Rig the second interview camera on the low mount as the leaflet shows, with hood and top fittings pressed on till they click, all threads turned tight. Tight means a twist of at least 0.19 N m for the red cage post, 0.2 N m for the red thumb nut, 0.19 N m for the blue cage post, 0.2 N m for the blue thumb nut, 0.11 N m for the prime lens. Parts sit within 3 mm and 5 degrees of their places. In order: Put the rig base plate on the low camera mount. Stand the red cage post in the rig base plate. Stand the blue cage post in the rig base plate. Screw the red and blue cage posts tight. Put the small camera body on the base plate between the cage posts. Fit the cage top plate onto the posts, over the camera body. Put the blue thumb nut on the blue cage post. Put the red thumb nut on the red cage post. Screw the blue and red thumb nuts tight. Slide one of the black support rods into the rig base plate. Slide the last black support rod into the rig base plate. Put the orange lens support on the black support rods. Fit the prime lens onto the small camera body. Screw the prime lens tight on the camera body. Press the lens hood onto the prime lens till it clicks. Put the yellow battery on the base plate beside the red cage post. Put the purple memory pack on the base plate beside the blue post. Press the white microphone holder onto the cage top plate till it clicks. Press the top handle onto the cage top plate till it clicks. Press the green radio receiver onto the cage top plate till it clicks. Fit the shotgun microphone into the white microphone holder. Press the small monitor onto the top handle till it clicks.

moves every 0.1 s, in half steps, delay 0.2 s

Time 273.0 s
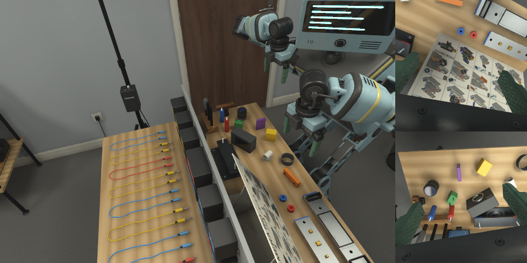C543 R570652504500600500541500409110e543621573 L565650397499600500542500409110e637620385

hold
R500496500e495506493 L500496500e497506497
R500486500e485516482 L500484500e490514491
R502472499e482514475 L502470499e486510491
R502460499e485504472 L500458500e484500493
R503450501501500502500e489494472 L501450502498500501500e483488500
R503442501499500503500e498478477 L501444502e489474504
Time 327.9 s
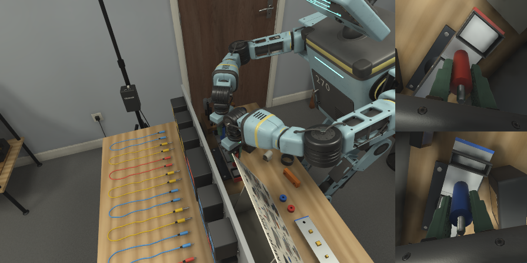C543 R507702470500600500585500553024e535640543 L517702429499600500410499457024e572632377

R500500500500520500509 L500500502500520500509
R500500500500432500500 L500500500500434500500e500498502
R500502500500390500500 L500502500500392500500
R500500500500382500500 L500500500500384500500
R500502500500382500500 L500502500500384500500e500500500
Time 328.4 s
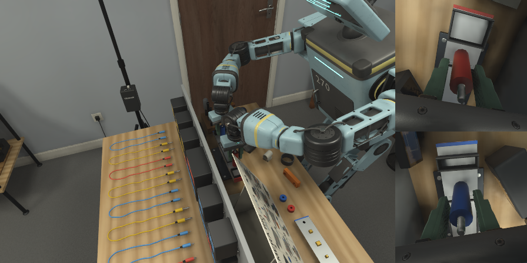C543 R507702470500600500582500557033e535640543 L517702430499600500411499454033e572632377

R500498500500382500500 L498498500500384500500
R500500500500382500500 L500498500500384500500
R500500500500382500500 L502502499500384500500e500502498
R500500500500382500500 L500500500500382500500
R500500500500382500500 L500498500500384500500
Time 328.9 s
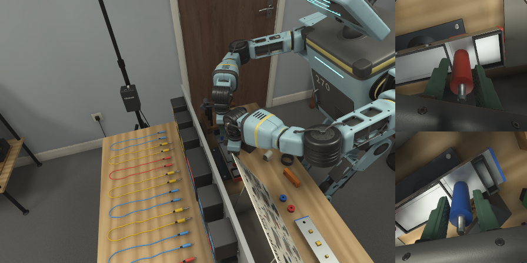C543 R508702470500600500487500599033e535638543 L517702430499600500499499400033e572633377

R500500500500382500500e499486498 L500500500502384500500e500502498
R500500500500382500500 L500500500500384500500
R500498500500382500500 L500500500500384500500
R500502500500390498500 L500502500500392500500e500502500
R498500500500430500500 L500500500500432500500
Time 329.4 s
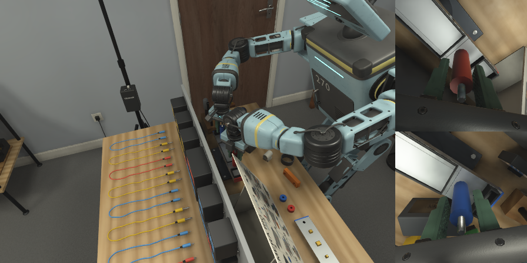C543 R508702470500600500406500533033e534636542 L517702430499600500588500452033e572634377

L500500500500474500500
R500498500500496500500
hold
R500500500
R500500500500508500488 L500500500500510500488
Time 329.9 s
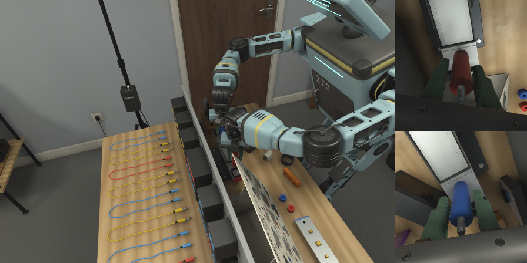C543 R508702470500600500400500502033e534635542 L517702430499600500598500481033e572634377

R500500500500550500500 L500500500500550500500
R500500500500594500500 L500500500500592500500e498496500
R500500500500614500500 L500500500500612500500
R500500500500618500500 L500500500500614500500
R500500500500618502495 L500500500500616500495e500494500
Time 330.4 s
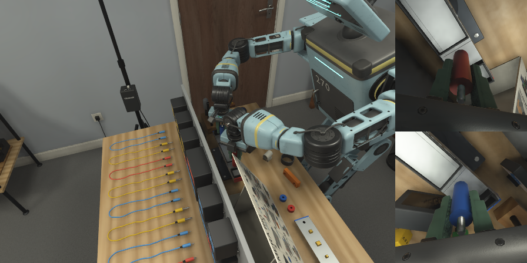C543 R507702470500600500417500556025e534636542 L517702430499600500573500431024e572633377

R500500500500618502500 L500500500500616500500
R500500500500618502500e500500500 L500500500500616500500
R500500500500618502500 L500500500500616500500
R500500500500618500500 L500500500500616500500e500494502
R500500500500620500500 L500500500500616500500
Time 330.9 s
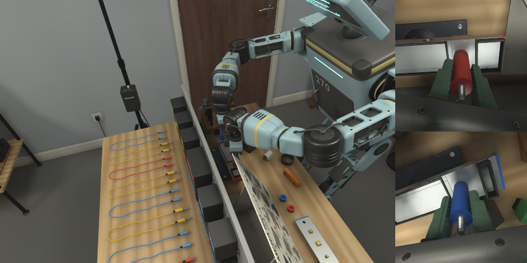C543 R507702470500600499512500599024e534638543 L517702429499600500474500403024e572633377

R500500500500620500500 L500500500500616500500
R500500500500618500500 L500500500500618500500e498496500
R500500498500618500500 L500500500500616500500
R500500498500602500510 L500500500500602500510
R500500498500522500509 L500500500500526500509
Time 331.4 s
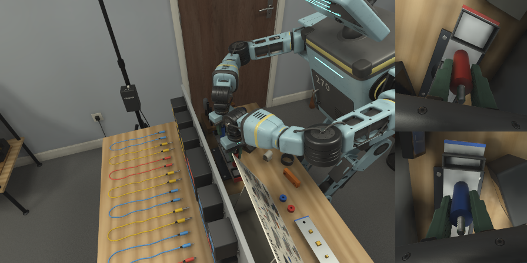C543 R507702470500600499594500533024e535641543 L517702429499600500402499478024e572632377

R502502500502434500500 L500500500500446500500e500496502
R500502502502392500500 L500500500500406500500
R500500500500384500500 L500500502500398500500
R500500500500382498500e498486501 L500502500500398500500e500502500
R500498500500382500500 L500500500500398500500
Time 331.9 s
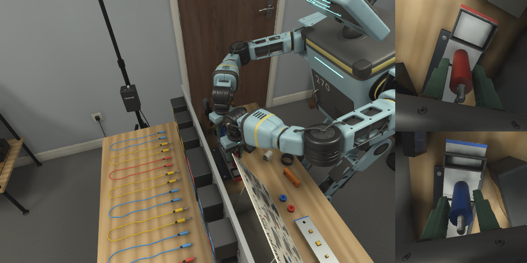C543 R508702470500600500569500572033e535640542 L517702430499600500417499444033e572632377

R500500500500384500500 L500498500500398500500
R500500500500384500500 L500500500500400500500e500500500
R500498500500384500500 L500500500500400500500
R500500500500382500500 L500500500500398500500
R500502500500384498500 L500500500502398500500e500502498
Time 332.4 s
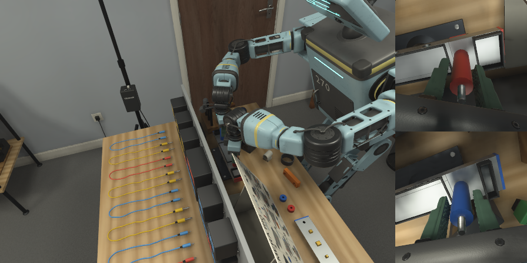C543 R508702470500600500468500595033e534637543 L517702430499600499497499400033e572633377

R500500500500392498500 L500500500502406500500
R500500500500432500500 L500500500500440500500
R500500500500474500500
hold
hold
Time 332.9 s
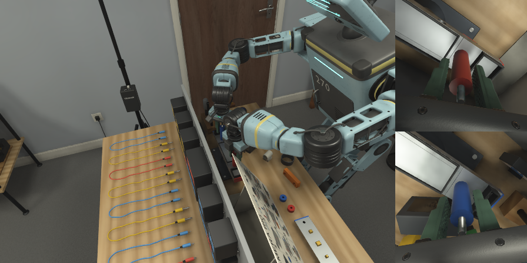C543 R508702470500600500412500548033e534636542 L517702430499600500558500419033e572633377

R500500500500544500488 L500500500500536500488
R500500500500588502500 L500500500500572500500
R500500502500606502500e500500500 L500500500500588500500e500494500
R500500500500606500500 L500500500500588500500
R500500500500606500500 L500500500500588500500
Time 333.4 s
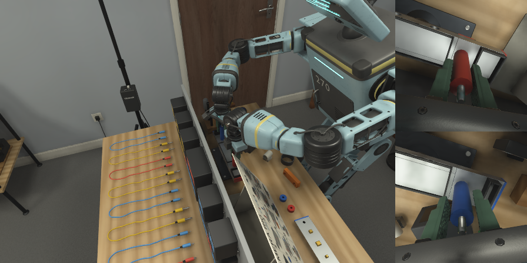C543 R508702470500600500447500585033e534637543 L517702430499600500519500402024e572633377

R500502500500606500500 L500500500500588500495
R500502500500606500500 L500500500500588500500e498494501
R500502500500606500500 L500500500500588500500
R500502500500606500495 L500500502500588500500
R500502500500606500500 L500500500500588500500
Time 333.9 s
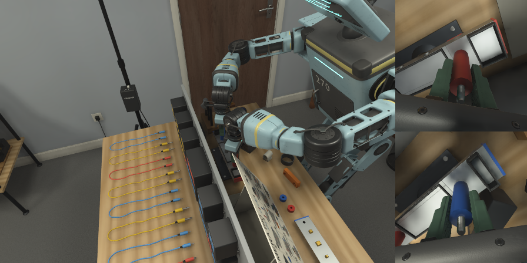C543 R508702470500600500542500591025e535639543 L517702429499600500441499419024e572632377

R500502500500606502500e500502500 L500500500500588500500e500494502
R500502500500592502510 L500500500500574500510
R500502500500516500509 L500500500500504500509
R500500500500432500500 L500500500500430500500
R500498500500392500500 L500500500500394500500e500498500
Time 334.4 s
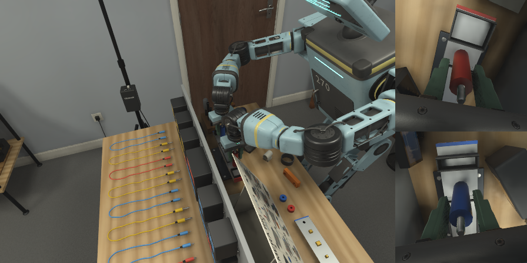C543 R508702470500600500591500541033e535640543 L517702430499600500407499463033e572632377

R500498500500386500500 L500500500500386500500
R500500500500386500500 L500498500500386500500
R500502500500384500500 L500500500500386500500e500502500
R500500500500386500500 L500500500500386500500
R500498500500386500500 L500500500500386500500
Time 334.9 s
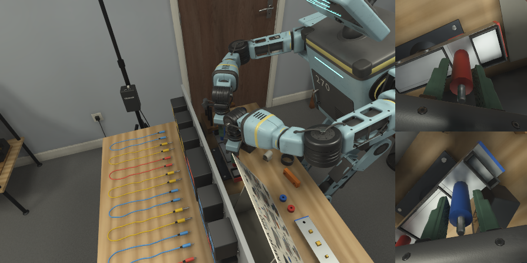C543 R508702470500600500521500598033e535638543 L517702430499600500473500404033e572633377

R500500500500386500500 L500502500500386500500e500502500
R500500500500392500500 L498500500500394500500
R500500500500432500500 L500498500500434500500
R500500500500476500500 L500500500502476500500
R500500500 L500500500
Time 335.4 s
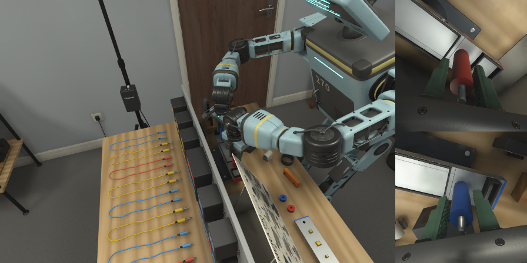C543 R508702470500600500429500570033e534637543 L517702430499600499566500425033e572633377

L500500500500500500500
hold
L500500500500504500467
L500500500500528500500
L500500500500550500500e500494502
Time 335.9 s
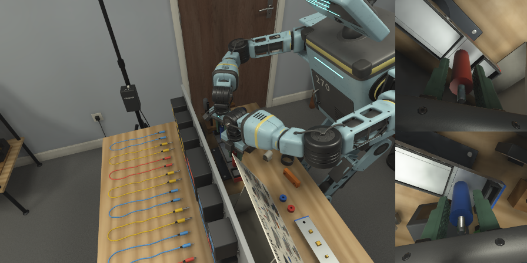C543 R508702470500600500426500567033e534637543 L517702430499600500570501428033e572634377

L500500500500548500500
L500500500500536500500
L500500500500530500500
L500500500500528500500
L500500500500528500500
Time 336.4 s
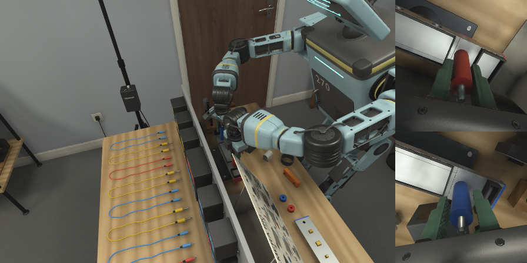C543 R508702470500600500426500567033e534637543 L517702430499600500537500407024e572633377

L500500500500528500500
L500500500500528500500
L500500500500528500500
L500500500500528500500
L500500500500498500500
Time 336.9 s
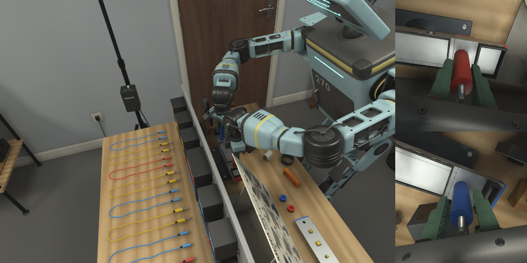C543 R508702470500600500426500567033e534637543 L517702430499600500512500401024e572633377

L500500500500488500500
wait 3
L500500500500500500500
L500500500500502500500
hold
L500500500500504500500
hold
hold
R500500500500532500467
R500500500500560500500
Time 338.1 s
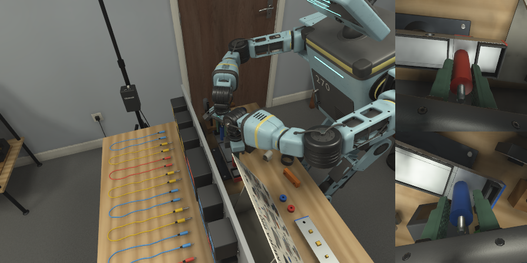C543 R508702470500600500426500567033e534637543 L517702430499600500512500401024e572634377

R500500500500556500500
R500500500500538500500
R500500500500530500500
R500500500500528500500
R500500500500528500500
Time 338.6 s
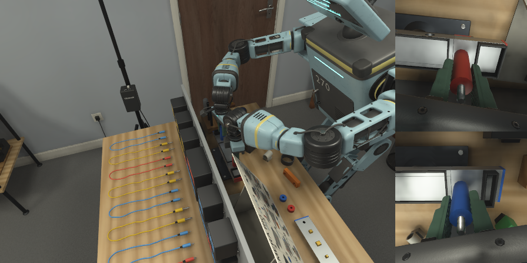C543 R508702470500600500461500592024e535638543 L517702430499600500511500401024e572634377

R500500500500528500500
R500500500500528500500
R500500500500528500500
R500500500500528500500
R500500500500528500500
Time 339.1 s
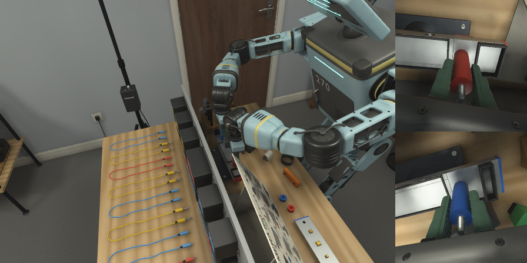C543 R508702470500600500486500599024e535638543 L517702430499600500511500401024e572634377

R500500500500528500500
R500500500500528500500
R500500500500528500500
R500500500500528500500
R500500500500528500500
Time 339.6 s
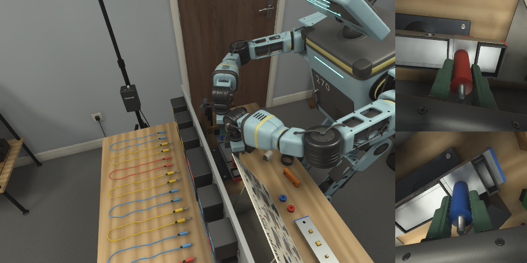C543 R508702470500600500513500599024e535639543 L517702430499600500511500401024e572634377

R500500500500528500500
R500500500500528502500
R500500500500528502500
R500500500500528500500
R500500500500528500500
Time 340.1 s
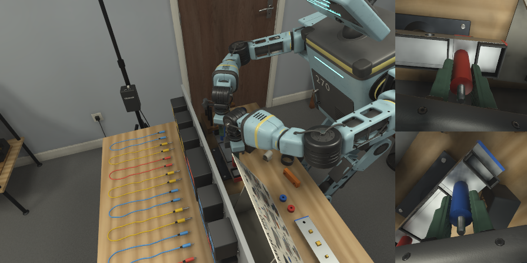C543 R508702470500600500539500592024e535640543 L517702430499600500511500401024e572634377

R500500500500528502500
R500500500500528502500e500494502
R500500500500528500500
R500500500500528500500
R500500500500528502500
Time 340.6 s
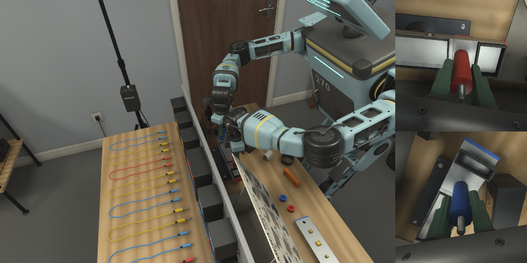C543 R508702470500600500561500579024e535640543 L517702430499600500511500401024e572634377

R500500500500528502500
R500500500500526500500
R500500500500526500500
R500500500500528502500
R500500500500528502500
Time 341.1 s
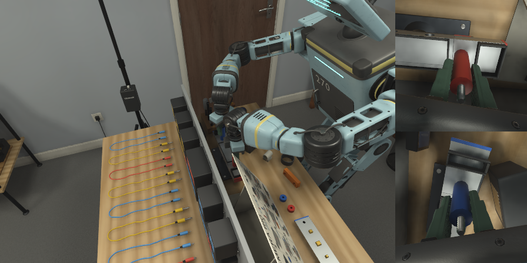C543 R508702470500600500580500561024e535640543 L517702430500600500511500401024e572634377

R500500500500528500500
R500500500500526500500
R500500500500516500500
hold
hold
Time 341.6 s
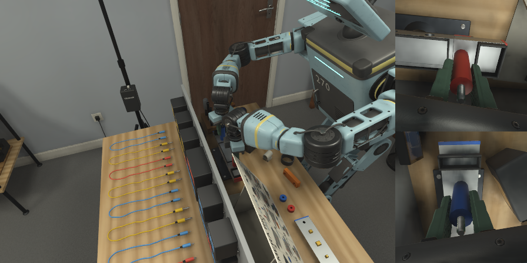C543 R508702470500600500591500541024e535641543 L517702430500600500511500401024e572634377

R500500500500456500510
R500500500500412500500
R500500500500396500500
R500500500500394500500
R500500500500394500500
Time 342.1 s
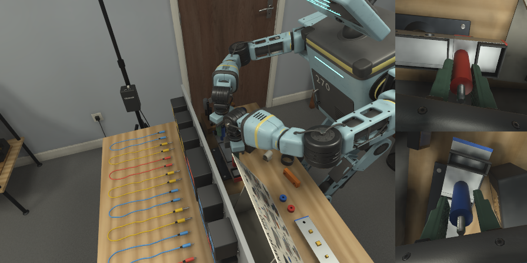C543 R508702470500600500560500580034e535640543 L517702430500600500511500401024e572634377

R500500500500394500500
R500500500500394500500e498486501
R500500500500394500500
R500500500500394500500
R500500500500400500500
